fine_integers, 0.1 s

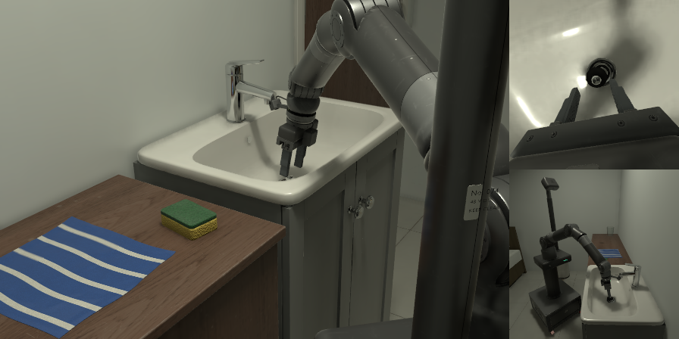R 812 88 57, 12 13 -98, 71 -71 -1, 56. Camera -499 395 648, 90 -15 -41, -17 -98 -3
81158,8765,5664,-28250,-11713,-2433,5642

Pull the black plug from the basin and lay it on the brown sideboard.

81182,8908,5032,-28259,-11705,-2486,5642
